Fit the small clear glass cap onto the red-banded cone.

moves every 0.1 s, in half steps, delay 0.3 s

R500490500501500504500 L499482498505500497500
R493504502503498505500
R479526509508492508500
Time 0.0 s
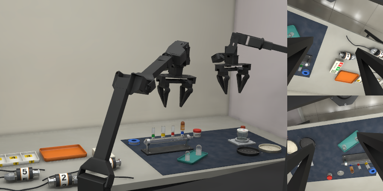C511 R588576659501600500414501449066 L531583624499600498413498450066

R459558514515486513500 L499482498
R437586518520482516500
R425604523522478519500
R424612529523476521500
R427614532523476523500
R427614530525478523500
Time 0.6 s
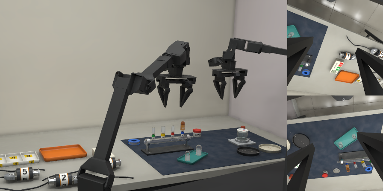C511 R582586661495600507417500444066 L531583624499600499413499450066

R427616525525478523500
R425620523525478523500
R430618520523478523500
R438612520521478522500
R450596517517480519500
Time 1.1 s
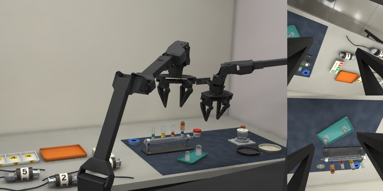C511 R567609667479596521427499432066 L531583624499600499413499450066

R463576513515484514500
R475550508509488511500
R486526505
hold
hold
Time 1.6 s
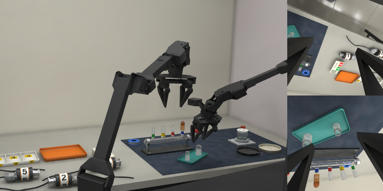C511 R557630671465589529436500423066 L531583624499600499413499450066

R495496503501500502474
R483504508503498503500
R469516514503498505500
R456536523504496507500
R447548533504494507500
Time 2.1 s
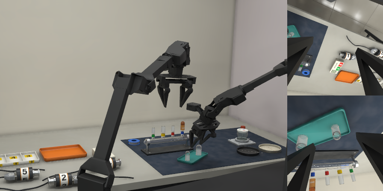C511 R556633671463588529438500422040 L531583624499600499413499450066

R454548533
R463536529503496505500
R472516519
hold
hold
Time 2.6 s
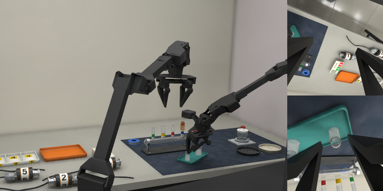C511 R551644675462588530440501420040 L531583624499600499413499450066

hold
R486484505503498505460
hold
hold
hold
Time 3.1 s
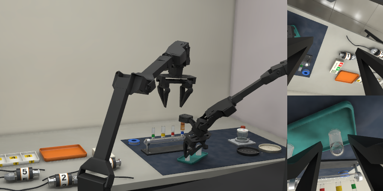C511 R549647676462588530440501420040 L531583624499600499413499450066

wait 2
R486446505502500509500
R483408510501502511500
R482366520503506511500
R476336533503508513500
R474334549503510511500
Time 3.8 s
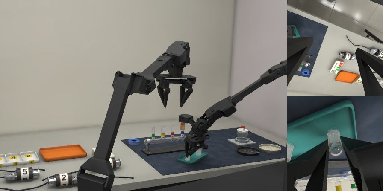C511 R549646677463588530441502419018 L531583624499600499413499450066

R473346561502510509500
R469376574500512506500
R466404584499512504500
R461424597499512504500
R458444607499510502500
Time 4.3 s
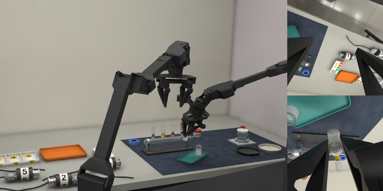C511 R546622685463587532437503422018 L531583624499600499413499450066

R457456609501510504500
R459468603501510504500
R466484586
R472492565
R481490540
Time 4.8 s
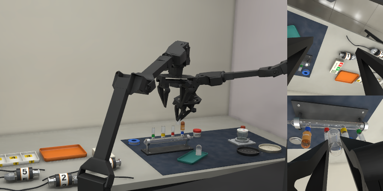C511 R539614704466587534432502427018 L531583624499600499413499450066

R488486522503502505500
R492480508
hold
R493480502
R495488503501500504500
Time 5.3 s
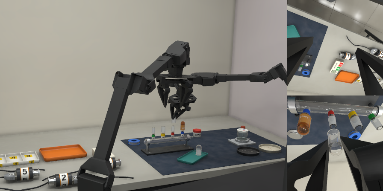C511 R536616712467588535431502428018 L531583624499600499413499450066

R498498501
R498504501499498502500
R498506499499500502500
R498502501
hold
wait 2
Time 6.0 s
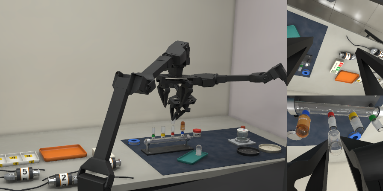C511 R536618712467588534431502428018 L531583624499600499413499450066

R497486503499500502500
R496482505496500499500
R496480505495500495500
R498474506494502492500
R498474506495502495500
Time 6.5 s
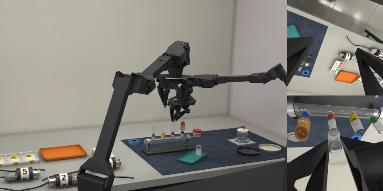C511 R536619712468589533431502428018 L531583624499600499413499450066

R497476503495500496500
R495478503498500499500
hold
hold
R497486503
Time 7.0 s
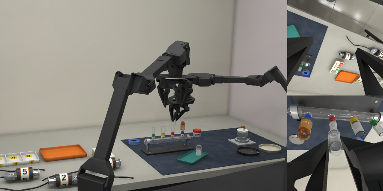C511 R536618712474592529431503428018 L531583624499600499413499450066

R496492501
R496500501
R498506501
R498508499501500502500
R498508499
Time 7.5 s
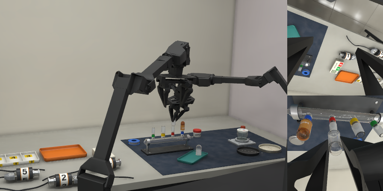C511 R536619712474592529431503428018 L531583624499600499413499450066

R498504499
hold
hold
hold
R500510500
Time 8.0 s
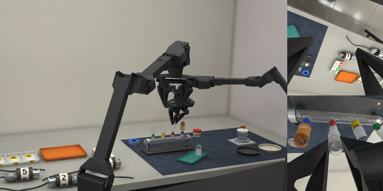C511 R536622712474592529431503428018 L531583624499600499413499450066

R499526502
R499540502
R498542501
R499534502
hold
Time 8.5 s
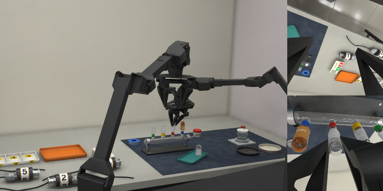C511 R536625712473592530431503428018 L531583624499600499413499450066

R501524502
R501516502
R501514502
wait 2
R501502502
R501492502
R501490502
R501490504
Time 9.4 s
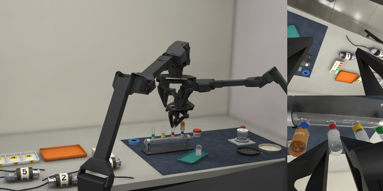C511 R536626712472591530431503428018 L531583624499600499413499450066

hold
hold
R501494504
R501498504500500500510
hold
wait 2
